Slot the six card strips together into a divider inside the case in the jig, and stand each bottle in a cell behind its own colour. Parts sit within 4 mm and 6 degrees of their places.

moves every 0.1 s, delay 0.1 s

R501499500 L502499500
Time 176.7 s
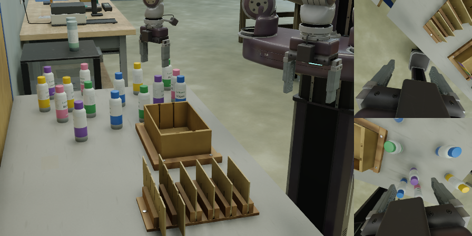C521 R479608661501600500425501566094e520495653 L575584505500600500425500566094e609484547

R501497500 L501497500
R502491500e500492500 L501492500e500492500
R502483501e500484500 L502484501e500484500
R501477501e501479500 L502478501e501479501
R502473500e503477499 L502474501e502478502
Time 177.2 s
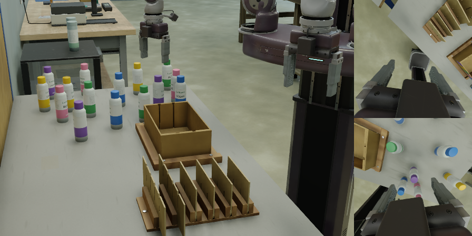C521 R479603661501600500425501566094e520491653 L575579505501600500425500566094e609480547

R502475500e502478499 L501476500e501479501
R502480500e499481500 L502479500e500480499
R501480500e499480500 L501480500e500480500
R501479500e499480500 L501480500e500480500
R502480500e500480500 L502480500e500480500
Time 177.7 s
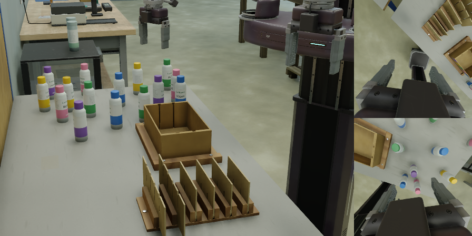C521 R479590661501600500425501566094e521479653 L575566505500600500425500566094e610468548

R502481500e499481500 L502480500e500480499
R501479501e500480500 L502480501e500480500
R501481501e499481500 L501482501e499481499
R502487500e497485501 L501487500e498484498
L502494500e499492498
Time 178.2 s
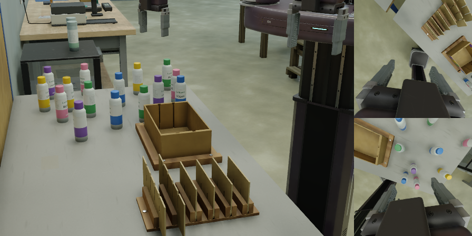C521 R479580661501600500425501566094e520468653 L575556505500600500425500566094e609458548

R501498500
hold
hold
hold
B501500499
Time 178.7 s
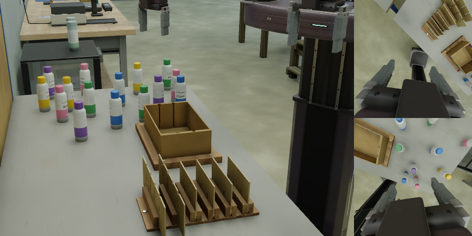C521 R479580660501600500425501566094e520467653 L575556505501600500425500566094e609456547

B504500490
B510499476
B516499460
B522498447
B526498438
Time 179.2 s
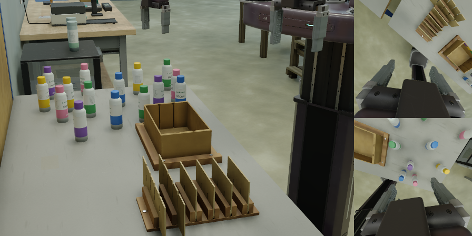C521 R480579667501600500429501571094e519467656 L565555505500600500429500571094e601456545

B528497433
B528497431
B527497434
B524498441
B520498452
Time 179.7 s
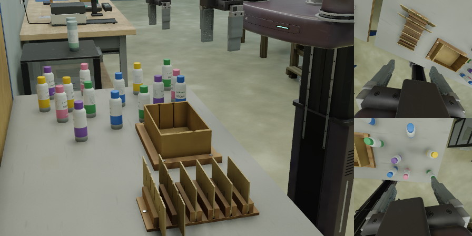C521 R482580691501600499451501587094e519467669 L520556512501600500451500587094e570456540

B514499465
B508500481
hold
hold
hold
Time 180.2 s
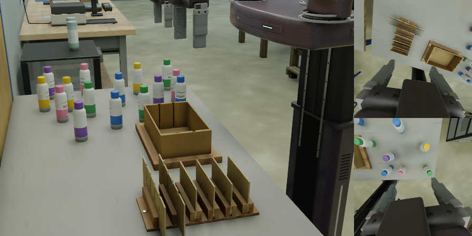C521 R485580698501600499459501591094e520466674 L507556517501600500459500591094e557455541

hold
hold
L497509496500498500460
L495519492500495500460
L493524490500490500460
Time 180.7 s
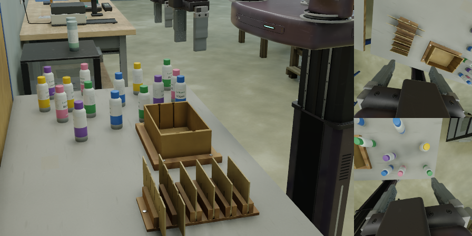C521 R485580698501600499459501591094e519467674 L507557516501600500458500591092e555456540

L493526489500485501467
L493526489500483501500
L493525490499482501500
L493525490499482501500
L492525490500483501500
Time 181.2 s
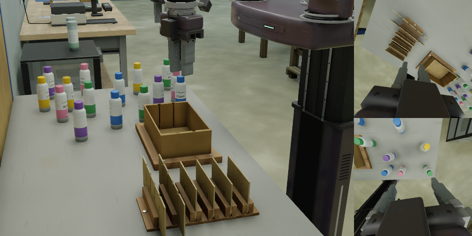C521 R485579698501600499459501591094e519467674 L502573510501600500433500574028e546466534

L492525490500483501500
L493525490500482501500
L493525490500482501500
L493525490499482501500
L493525490499482500500
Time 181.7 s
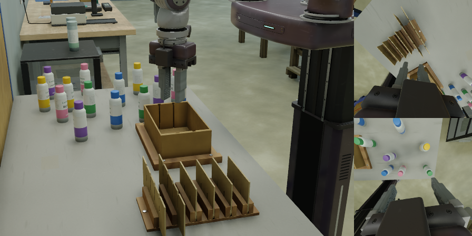C521 R485579698501600499459501591094e519467674 L497588505500600500412500547028e539477528

L493524491500482500500
L493524491500483501500
L493525490500483501500
L493525490500482501500
L493525490500482501500
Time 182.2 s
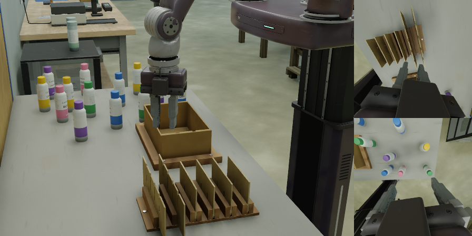C521 R485579698501600499459501591094e519467674 L492602499501600500401501515028e533491523

L492525490499482501500
L492525490499483501500
L492526490500483501500
L492527490500484500500
L493524490500489500500
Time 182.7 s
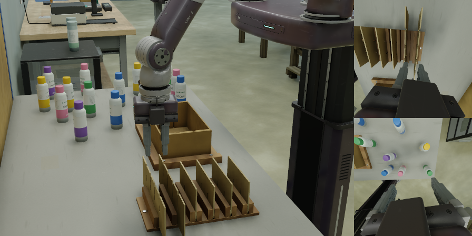C521 R485579698501600499459501591094e519467674 L488617494500600500402501481028e529507520

L494519492499495501500
L497511496
hold
L501498499500500501500
hold
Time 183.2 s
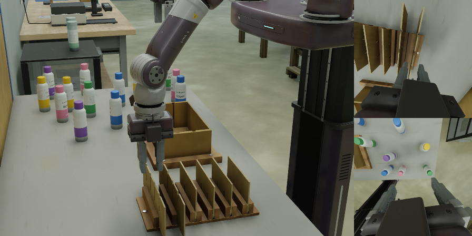C521 R485579698501600499459501591094e519467674 L485624491500600500403500474028e528518518

L501499500
hold
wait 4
L502498500
hold
hold
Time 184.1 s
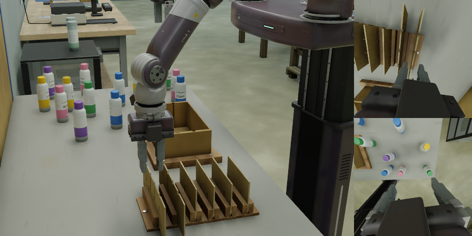C521 R485579698501600499459501591094e519467674 L485623491500600500403500474028e528518518

hold
L502508498
L503517497
L503521498
L502520499500500500500
L502515500
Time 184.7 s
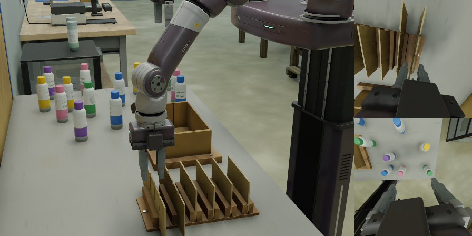C521 R485579698501600499459501591094e519467674 L486630491500600500403500474028e528524518

L501509500
L501504500
hold
hold
L501499500500500500472
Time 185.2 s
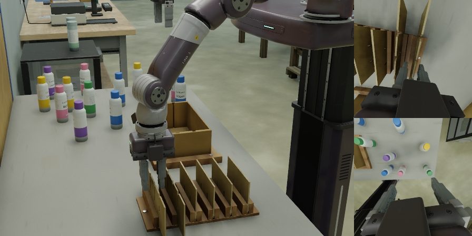C521 R485579698501600499459501591094e519467674 L486635491500600500403500474028e529529518

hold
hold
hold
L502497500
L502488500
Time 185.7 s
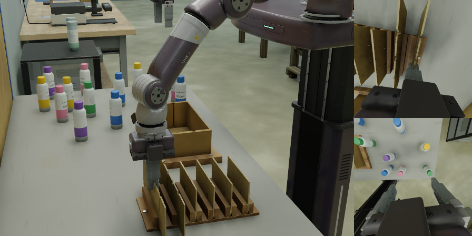C521 R485579698501600499459501591094e519467674 L486635491500600500403501474002e529530518

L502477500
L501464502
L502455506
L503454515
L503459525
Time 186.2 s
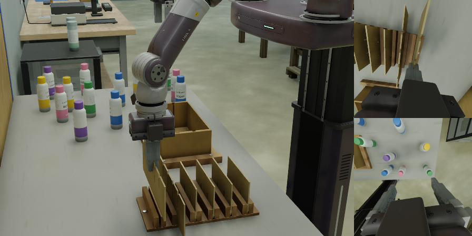C521 R485579698501600499459501591094e519467674 L486620492500600500403500474002e529514518

L503466536
L503472543
L504478547
L505484550
L505489552
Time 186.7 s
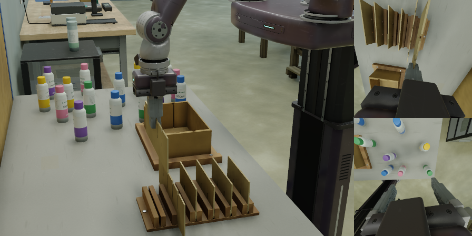C521 R485580698501600499459501591094e519467674 L487604509500600499403500474002e529493530

L505492552
L505494552
L506496552
L505498552
L505499553
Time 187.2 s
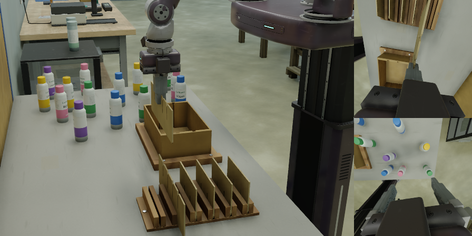C521 R485580698501600499459501591094e519467674 L489599540500600499403500474002e528484547

L505499553
L505500553
L505501553
L505503551
L504510545
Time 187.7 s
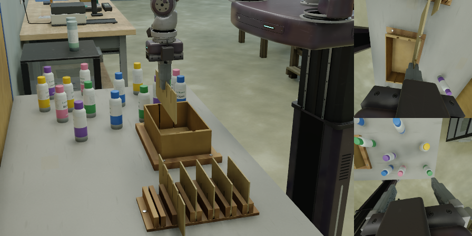C521 R485580698501600499459501591094e519467674 L491599568501600499403500474002e529483566

L504517537
L503522523
L502521511501500501500
L501513503
L501503500
